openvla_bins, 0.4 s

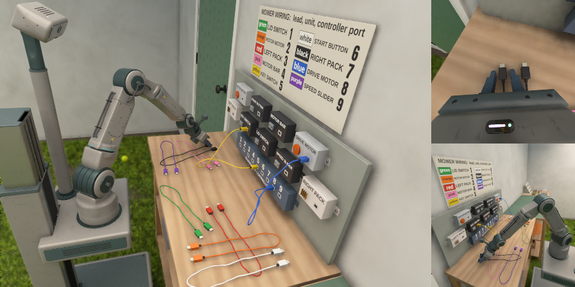R -45 0 1495, 45 47 76, 66 40 -64, 30. Base. Camera 1562, 7 -87 -48

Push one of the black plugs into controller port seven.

128 129 128 128 128 128 0 128 128 128
